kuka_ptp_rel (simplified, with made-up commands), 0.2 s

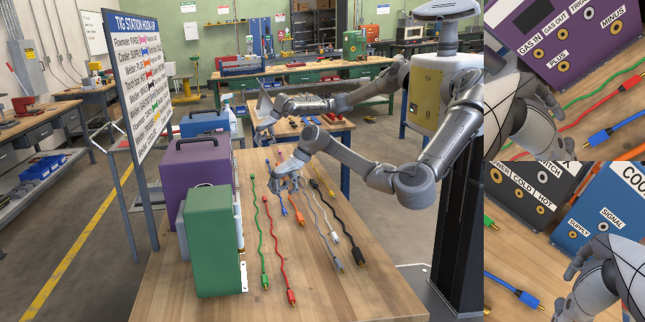R joints 30 56 -27 101 43 -68 34, 693 -408 92, 0 0 -100, 100 2 0, 15, tips 16 29 122, 18 73 124, 7 47 80, -11 43 71. L joints 44 39 -49 108 26 -86 64, 682 161 91, 0 1 -100, -100 -4 0, 15, tips 16 -28 122, 18 -73 124, 7 -47 80, -11 -43 71. Torso joints 798. Base. Camera 820 1248 650, 0 -93 -36, -100 3 -9

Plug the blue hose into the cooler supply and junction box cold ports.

R: PTP_REL {A1 -0.04, A2 -0.26, A3 -0.19, A4 -0.33, A5 -0.27, A6 0.28, A7 -0.04}
R: GRIP(15.1)
L: PTP_REL {A1 -0.23, A2 -0.14, A3 -0.14, A4 -0.37, A5 -0.30, A6 0.43, A7 -0.04}
L: GRIP(15.5)
